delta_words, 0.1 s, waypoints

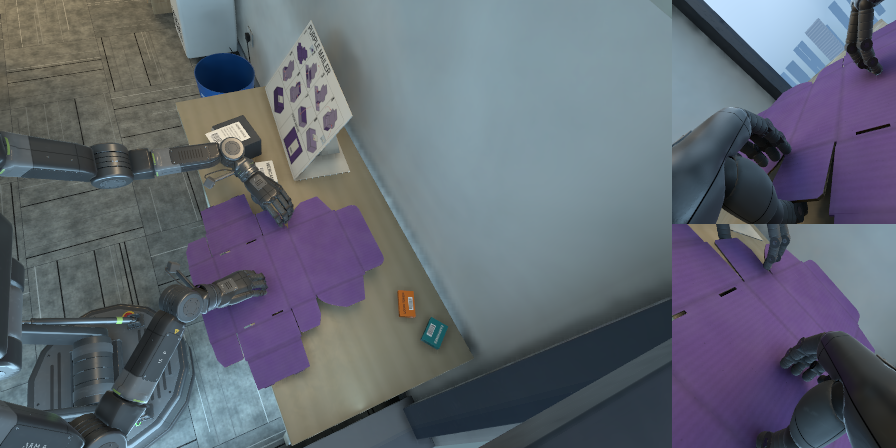R -94 1062 396, 23 97 10, 76 -24 60, 71, tips 14 5 125, 21 91 125, 4 91 125, -12 91 122, -27 89 109. L -27 1037 612, 46 83 -31, -55 54 64, 48, tips 14 -14 124, 21 -77 126, 4 -77 125, -12 -77 122, -28 -79 109. Base. Camera 1862, 12 86 50, 99 -14 0

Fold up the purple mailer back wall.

R right 2 down 18 tipnear 3 tipleft 8 open 5t503498501i500500500m500507502r500500500l500502499 L right 8 up 4 near 6 tipleft 6 close 5t501495500i500499500m500500500r500500500l500500500 B500499500
